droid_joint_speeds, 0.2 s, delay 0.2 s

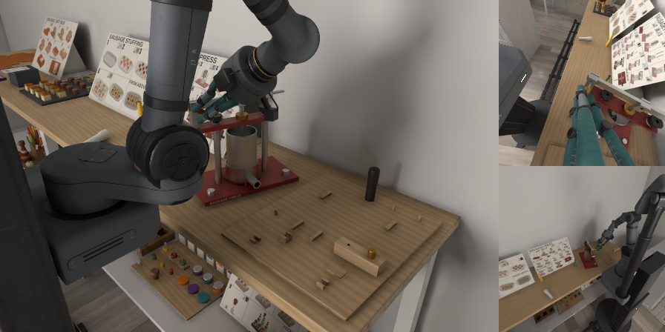R joints 57 -46 5 130 23 90 146, 356 47 242, -12 77 -62, 55 57 61, 17. Torso joints 765. Base. Camera -152 -612 546, 62 62 -47, 71 -71 0

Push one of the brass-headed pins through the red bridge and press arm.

[0.00, 0.00, 0.00, 0.00, 0.00, 0.00, 0.00, 1.00, 0.000, 0.000, 0.000, 0.00]
